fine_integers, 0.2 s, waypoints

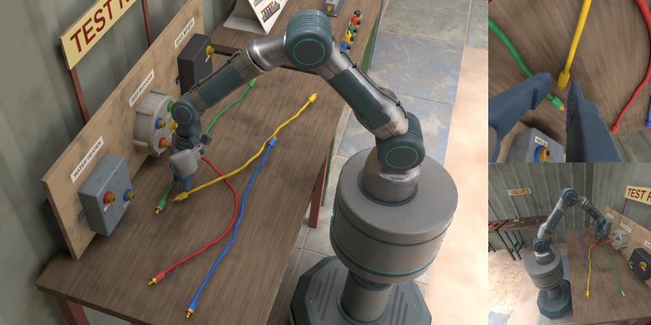R 580 217 59, 2 26 -96, -73 67 17, 29. Base. Camera 58 1132 1259, 24 -64 -73, -94 -34 0
58039,21657,5926,-11825,27563,3614,2878,0,0,0

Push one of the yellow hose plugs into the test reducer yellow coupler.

58024,21777,5575,-11819,27520,3703,2878,5,2,1
